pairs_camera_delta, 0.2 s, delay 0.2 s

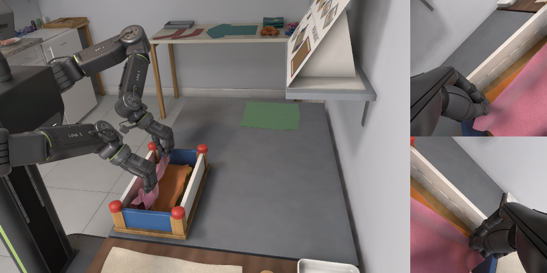R -161 143 939, 12 85 51, 98 -2 -21, 0, tips 13 38 105, 18 46 107, 2 40 105, -11 38 103, -23 40 91. L -133 56 1093, 12 85 51, -97 0 24, 0, tips 13 -34 105, 19 -42 106, 3 -41 106, -10 -38 103, -24 -40 91. Base. Camera 713, -7 -85 -52

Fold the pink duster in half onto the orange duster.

R: position x=+12 y=+11 z=+3 rotation rx=-0.5 ry=+1.0 rz=-1.1 thumb thumb_x=+4 thumb_y=+29 thumb_z=-17 index index_x=-2 index_y=-22 index_z=-10 middle middle_x=+2 middle_y=-7 middle_z=-5 ring ring_x=+0 ring_y=+1 ring_z=+0 little little_x=+0 little_y=+0 little_z=+0 | L: position x=+14 y=+11 z=+4 rotation rx=-0.5 ry=+1.0 rz=-1.5 thumb thumb_x=+4 thumb_y=-32 thumb_z=-17 index index_x=-4 index_y=+19 index_z=-9 middle middle_x=+1 middle_y=+11 middle_z=-6 ring ring_x=+0 ring_y=+0 ring_z=+0 little little_x=+0 little_y=+0 little_z=+0
